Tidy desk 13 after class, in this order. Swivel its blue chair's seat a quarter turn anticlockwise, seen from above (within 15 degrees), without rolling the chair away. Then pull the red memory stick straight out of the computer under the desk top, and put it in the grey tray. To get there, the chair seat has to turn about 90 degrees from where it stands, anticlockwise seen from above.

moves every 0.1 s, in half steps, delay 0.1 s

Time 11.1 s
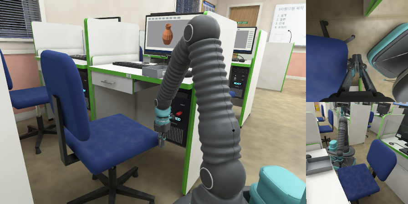C518 R514617459505600507581500441000e537485394

R520408501529500477520
R518410510531500477500
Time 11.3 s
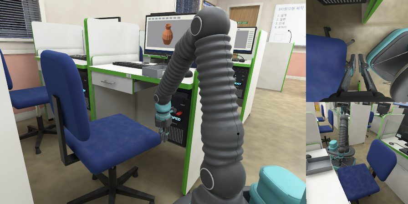C518 R517607458512598517581500441007e540482384

R515414518531500477524
R516418526531500477500
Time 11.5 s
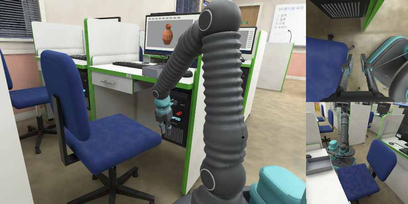C518 R519598460520594528581500441028e542481377

R517422532531500477509
R522434539525500480500
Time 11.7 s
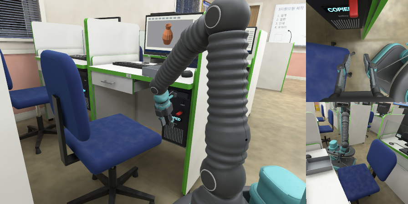C518 R520589463527588538581500441039e544480373

R525450543520500483500
R526472541515500490500
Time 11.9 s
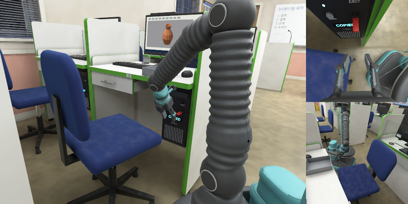C518 R523582467533583546581500441043e544480372

R521490533507500495500
R515498522
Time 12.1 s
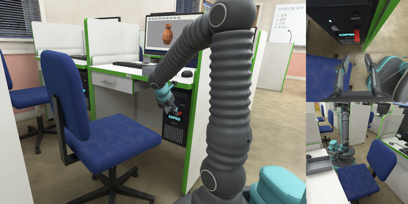C518 R525580470535580549581500441043e544480372

R510500513
R505502507
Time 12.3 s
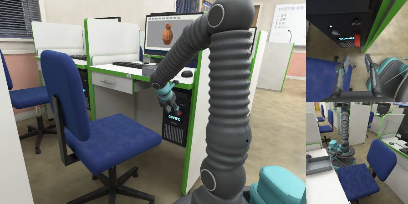C518 R527580473536579549581500441043e544480374

R503502504
hold
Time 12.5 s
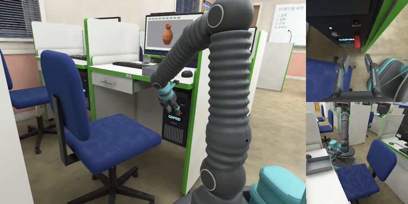C518 R527580474536579549581500441043e544480374

hold
R505502505
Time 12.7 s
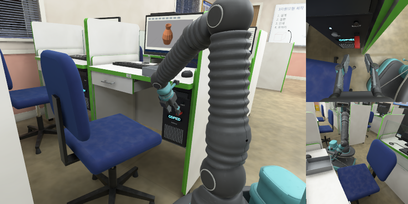C518 R527580474536579549581500441043e544480374

R510506511502500500497
R517512518
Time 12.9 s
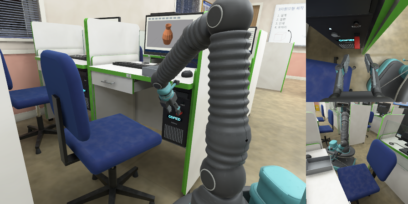C518 R528581475536579550581500441043e544480375

R522516525500500500495
R527518530
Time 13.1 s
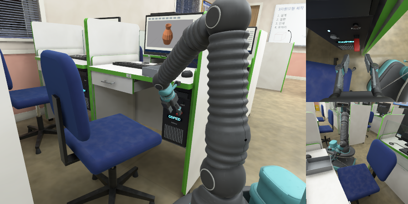C518 R531582478536579550581500441043e543481377

R525518531
R522516525
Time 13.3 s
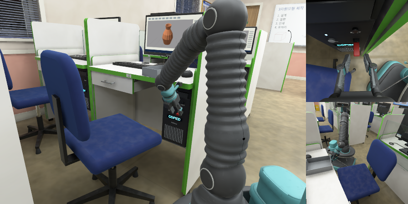C518 R534584481536579550581500441038e543481380

R517516522500500500496
R512512514
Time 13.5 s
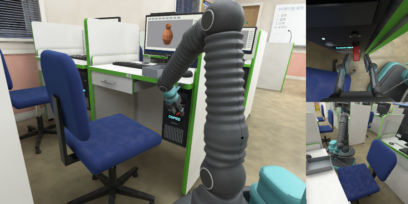C518 R536586483536579549581500441034e542482383

R505506509
R503502504
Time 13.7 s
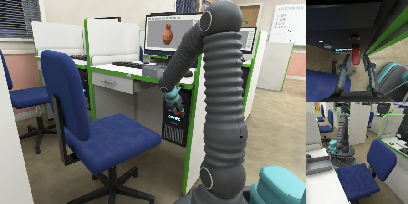C518 R536587484536579549581500441034e542482384

hold
hold
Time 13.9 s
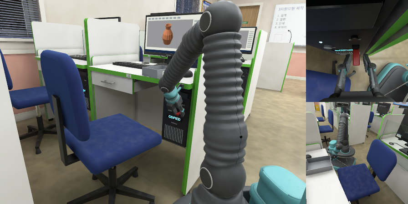C518 R536587485536579550581500441034e542482384

R500500500500500500466
hold
hold
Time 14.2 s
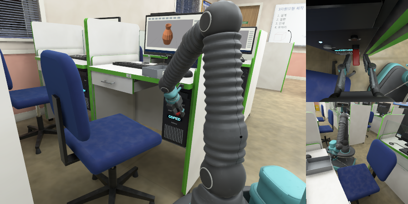C518 R536587485536579549581500441033e542482384

hold
hold
